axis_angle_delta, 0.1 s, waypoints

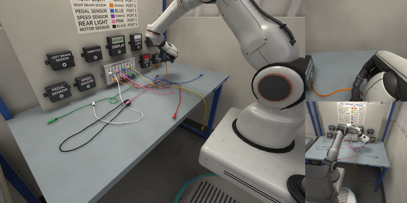R 727 -372 106, 40 -23 -89, -49 -87 0, 0, tips 25 55 155, 27 73 158, 9 64 89, -15 61 79, -31 59 72. Base. Camera 85 503 422, 57 -64 -52, -76 -65 -2

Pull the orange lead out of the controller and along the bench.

position: 0.0 0.0 0.0; rotation: -0.92 0.07 0.38 0.4; gripper: 0.1; thumb: 0.1 1.0 -0.5; index: 0.2 -1.0 -0.7; middle: 0.0 0.0 -0.1; ring: 0.0 0.0 0.0; little: 0.1 0.0 0.1
base: 0.0 0.0 0.0
